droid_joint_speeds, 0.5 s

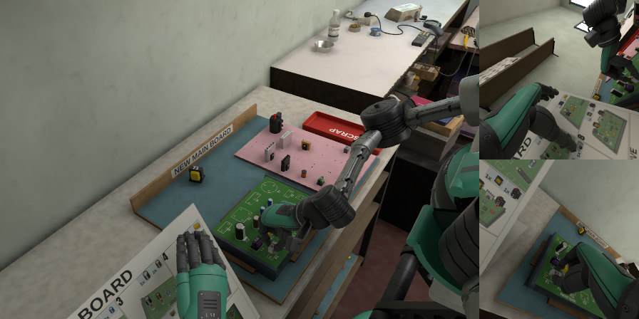R joints 63 1 -91 100 17 -100 95, 381 144 81, 8 -1 -100, 100 -3 8, 0, tips 15 37 123, 16 55 124, 7 45 63, -10 42 56, -22 42 51. L joints 107 119 -123 117 2 41 42, 396 363 220, 74 -33 -59, -27 65 -71, 96, tips 15 12 123, 21 -106 124, 4 -106 125, -13 -107 122, -28 -104 102. Torso joints 274. Base. Camera 106 604 765, 48 -61 -63, -80 -60 -3

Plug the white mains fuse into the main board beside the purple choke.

[-0.01, -0.02, -0.01, -0.03, -0.01, 0.00, 0.00, 1.00, 0.000, 0.000, 0.000, 0.000, 0.000, 0.000, 0.000, 0.000, 0.000, 0.000, 0.000, 0.000, 0.000, 0.000, 0.000, 0.00, 0.00, 0.00, 0.00, 0.00, 0.00, 0.00, 0.00, 0.000, 0.000, 0.000, 0.000, 0.000, 0.000, 0.000, 0.000, 0.000, 0.000, 0.000, 0.000, 0.000, 0.000, 0.000, 0.000, 0.000, 0.000, 0.000]
